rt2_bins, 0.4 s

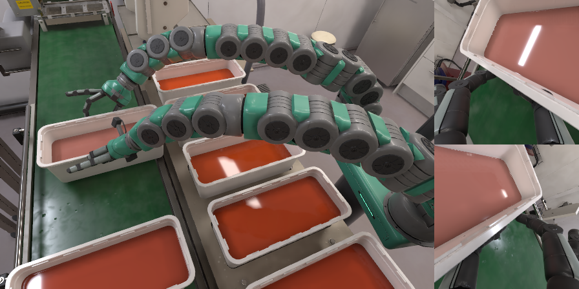R 1014 -219 943, 71 39 -59, 69 -24 68, 54, tips 0 -8 145, 12 22 147, -12 104 128. L 973 -44 937, 73 -14 -67, -62 -55 -56, 53, tips 0 7 144, 12 -22 146, -12 -103 128. Camera 752 430 1558, -15 -62 -77, -98 16 7

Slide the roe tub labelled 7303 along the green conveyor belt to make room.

0 130 120 128 128 128 128 141 128 124 129 128 127 128 128 128 128 126 136 128 128 128 128 138 128 133 130 128 132 129 128 128 128
